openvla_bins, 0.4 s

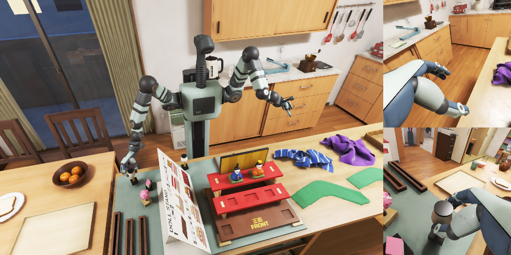R -322 244 1045, 31 94 11, -86 33 -38, 32, tips 13 17 104, 20 61 106, 5 61 105, -9 35 49. L 603 -98 1194, 62 74 27, -38 58 -72, 66, tips 13 0 105, 20 -78 105, 5 -79 105, -9 -34 55. Base. Camera 942, -3 -79 -62

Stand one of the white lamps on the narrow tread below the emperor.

129 125 124 128 127 127 53 128 128 128 128 128 128 128 128 128 128 129 127 128 128 128 128 128 128 210 128 128 128 128 128 128 128 128 128 128 128 128 128 128 128
